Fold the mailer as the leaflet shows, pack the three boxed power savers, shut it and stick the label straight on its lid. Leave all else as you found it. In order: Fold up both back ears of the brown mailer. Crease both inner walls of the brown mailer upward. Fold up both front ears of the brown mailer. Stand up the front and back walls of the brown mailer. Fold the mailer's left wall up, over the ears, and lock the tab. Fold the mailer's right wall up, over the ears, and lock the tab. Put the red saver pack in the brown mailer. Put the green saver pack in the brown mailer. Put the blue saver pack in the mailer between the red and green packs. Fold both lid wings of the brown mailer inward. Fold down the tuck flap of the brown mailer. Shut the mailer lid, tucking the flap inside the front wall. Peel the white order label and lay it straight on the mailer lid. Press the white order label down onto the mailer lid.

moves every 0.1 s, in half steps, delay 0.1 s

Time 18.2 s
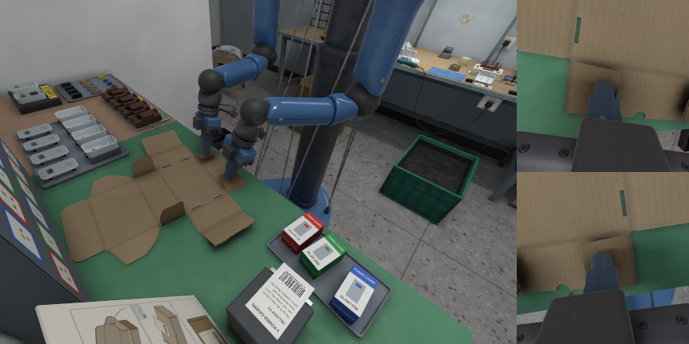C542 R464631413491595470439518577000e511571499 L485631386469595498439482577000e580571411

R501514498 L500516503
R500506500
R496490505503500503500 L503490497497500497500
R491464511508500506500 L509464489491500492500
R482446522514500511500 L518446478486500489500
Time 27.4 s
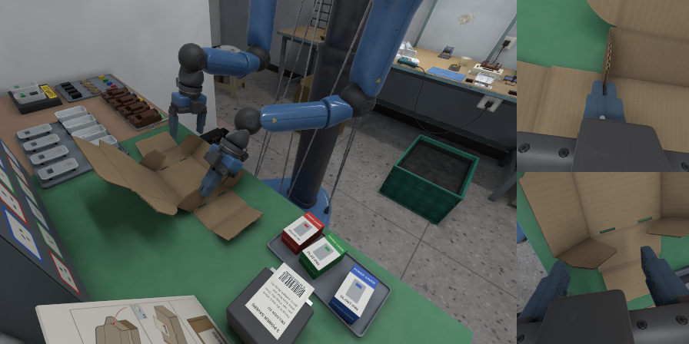C542 R449612416483597484429477433086e505571489 L471623360450572451431502573003e576571410

hold
R461512517504500495500
R423528528509498492500
R421548506515498484500
R435566476520498478500
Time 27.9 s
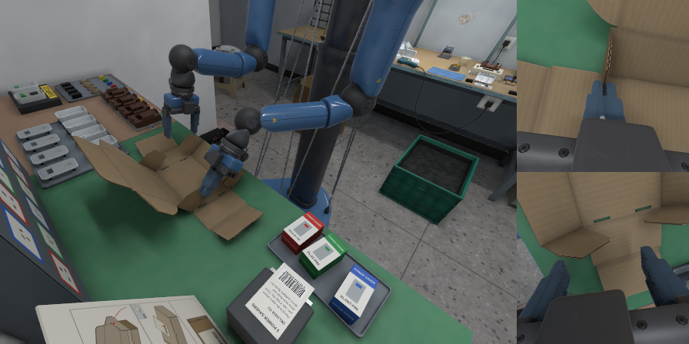C542 R439617419488599489429484432086e497570482 L471623360451572451431502572003e576571410

R454574471517498483500
R475576480510498490500 L500502500500502500529
R492560491505500497500
R498534499
R500516500500500500500
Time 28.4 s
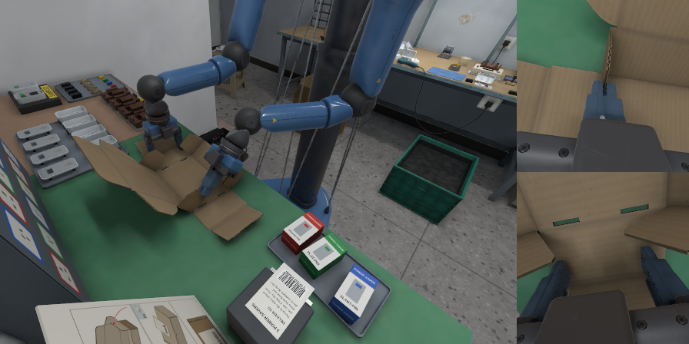C542 R430635414500600500429500430086e486565471 L471623360450572451431502572003e577571410

L500500500500500497500
L486478491506502492500
R502510501 L471454479514504486500
R502510504500502500500 L457456468523504475500
R505510507500506500500 L445472460530506465500
